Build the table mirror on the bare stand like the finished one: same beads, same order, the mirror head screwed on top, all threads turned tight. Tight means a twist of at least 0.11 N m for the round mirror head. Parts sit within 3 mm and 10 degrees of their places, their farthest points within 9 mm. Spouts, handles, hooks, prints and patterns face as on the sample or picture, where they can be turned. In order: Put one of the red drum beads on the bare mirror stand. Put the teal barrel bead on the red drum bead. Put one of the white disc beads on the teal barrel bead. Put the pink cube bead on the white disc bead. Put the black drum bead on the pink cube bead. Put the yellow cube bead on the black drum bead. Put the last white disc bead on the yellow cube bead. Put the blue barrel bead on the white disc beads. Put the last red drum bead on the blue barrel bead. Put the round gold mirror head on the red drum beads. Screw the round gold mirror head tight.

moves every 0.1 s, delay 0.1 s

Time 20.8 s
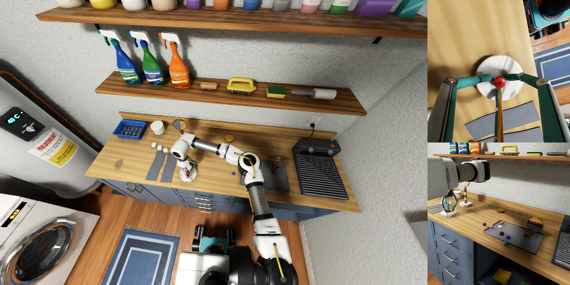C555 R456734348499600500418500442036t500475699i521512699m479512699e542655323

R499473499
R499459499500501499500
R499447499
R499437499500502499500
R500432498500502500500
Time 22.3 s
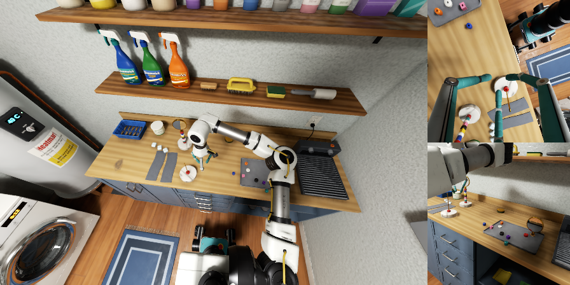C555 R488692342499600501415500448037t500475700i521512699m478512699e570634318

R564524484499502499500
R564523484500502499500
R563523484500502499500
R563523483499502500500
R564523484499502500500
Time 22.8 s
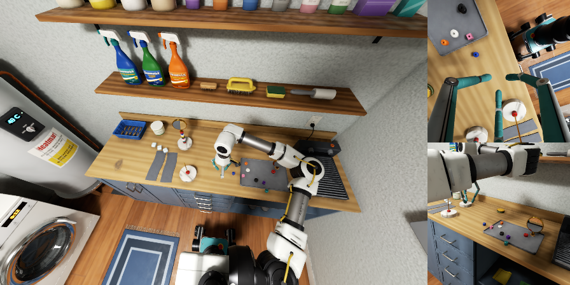C555 R518704335500600501413500451037t500475700i521512699m478512699e602643307

R564523484499502499500
R564523484500502499500
R564523484500502499500
R564523484500502499500
R564523484500502499500
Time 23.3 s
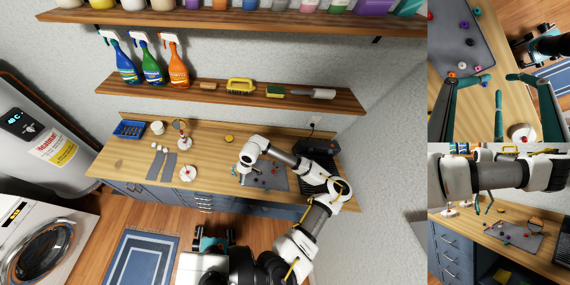C555 R543713329499600500412500453037t500475700i521512699m478512699e620649293

R563522484500502499500e539513443
R563522484500502500500e536511439
R561521484500502500500
R557522485
R551520487500502499500
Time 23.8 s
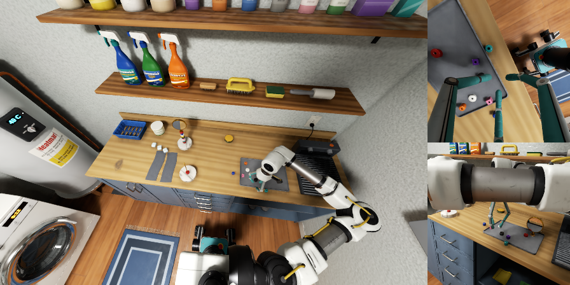C555 R572725323499600500410499456037t500475700i521512699m478512699e639657265

R543518489
R534517491
R524513494
hold
R504502498
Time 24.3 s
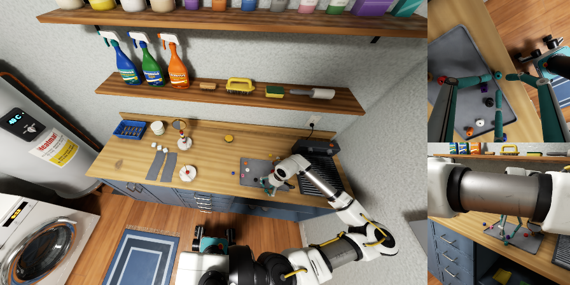C555 R586732321500600500410500457037t500475700i521512699m478512699e643659253

hold
hold
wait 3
R498498500
hold
hold
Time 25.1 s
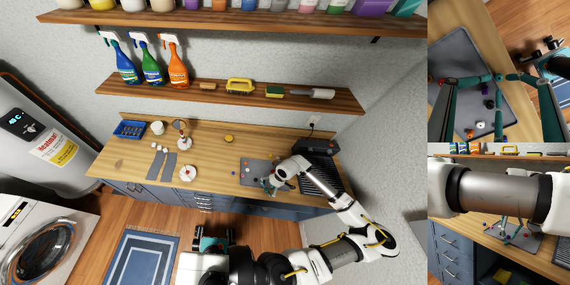C555 R587732320500600500410500457037t500475700i521512699m478512699e643660252

hold
R498509496t500503500i498499500m502499500
R498519494t500505499i495497499m505497499
R498524494t500502500i499499500m501499500
R499521496m500500501
R499512498m499501501
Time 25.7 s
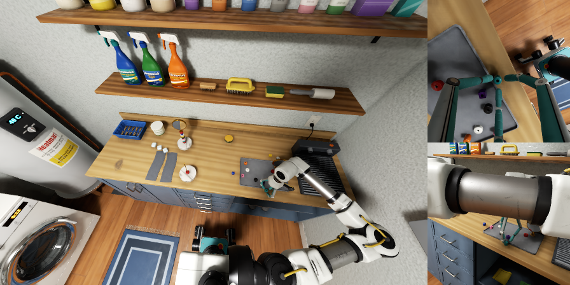C555 R587737319500600500410500457029t500479699i518510699m481510699e644661251

hold
hold
hold
Rt500503500i498499501m503498500
Rt500505500i493496501m505497500
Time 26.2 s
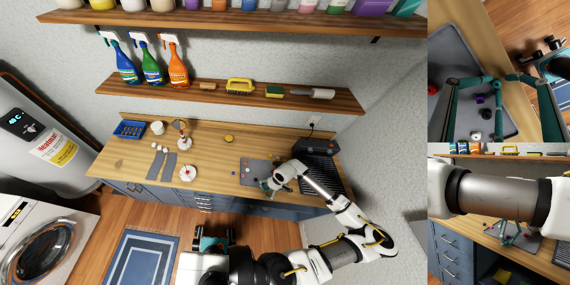C555 R587740319500600500410500457031t500478700i519511699m481511700e644662251

Rt500505500i496498500m505497500
Rt500505500i494497500m505497500
Rt500503499i496498498m504498498
Rt500507497i490494496m509494496
R498497499t500509496i489494495m511492495
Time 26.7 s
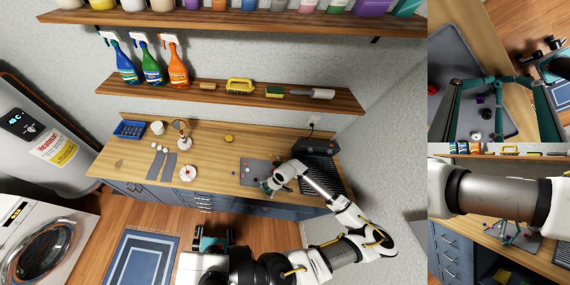C555 R587740319500600500410500457017t500484699i511506699m486509699e644661251

R496488500t500509497m511492496
R492476501t500510497i489493496m513491495
R481465504
R468461506499499500500m513490495e493488526
R455462510499498500500i489494496
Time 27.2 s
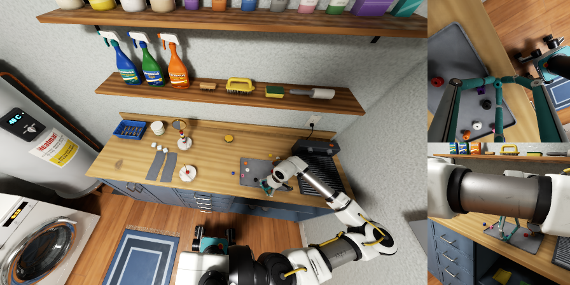C555 R583733320500600501410500457016t500485698i510506698m487508699e643660253

R445467512499497500500
R439472513
R437477513500498500500
R436479514500498500500
R436480514500497500500e466488552
